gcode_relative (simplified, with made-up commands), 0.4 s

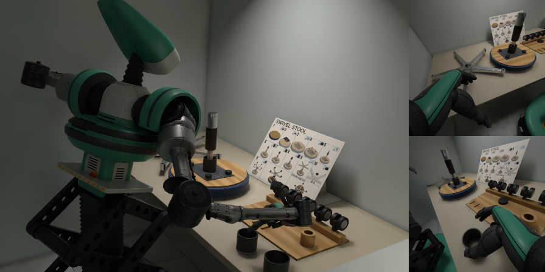R 266 -416 109, -23 71 -67, 95 32 2, 80, tips 15 -1 124, 24 94 126, 6 95 125, -10 40 66, -22 39 60. L 371 524 229, -15 -46 -88, -96 29 0, 96, tips 15 12 123, 21 -106 124, 4 -106 125, -12 -107 122, -28 -104 102. Base. Camera -778 -1106 761, 71 64 -29, 68 -73 5

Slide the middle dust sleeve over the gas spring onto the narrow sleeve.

T1 G91 G1 X-10.3 Y-15.9 Z-10.0 A0.3 B-0.1 C1.0 S80.6
